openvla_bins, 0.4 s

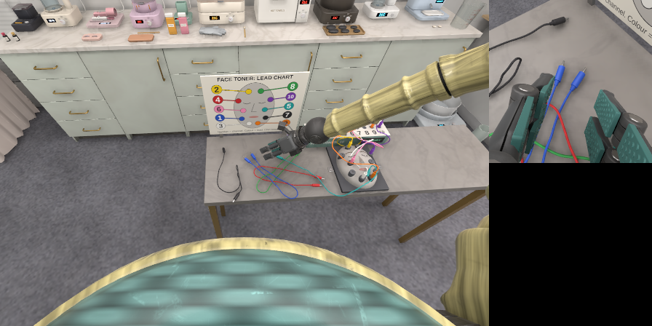R 102 -50 924, -59 24 77, 66 -42 63, 44. Base. Camera 809, 0 -60 -80

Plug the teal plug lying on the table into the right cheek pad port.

159 127 137 176 97 116 100 128 128 128
